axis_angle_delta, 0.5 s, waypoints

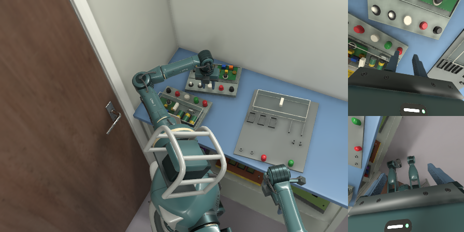R 334 -113 1102, 0 0 -100, 0 -100 0, 110. L 299 542 996, 0 1 -100, 87 -49 -1, 36. Base. Camera 32 -532 2477, 3 55 -84, 95 -28 -15

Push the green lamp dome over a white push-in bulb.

right position: 0.0 0.0 0.0
left position: 8.6 -17.9 0.0; rotation: -1.00 0.01 0.00 0.3
base: 0.0 0.0 0.0
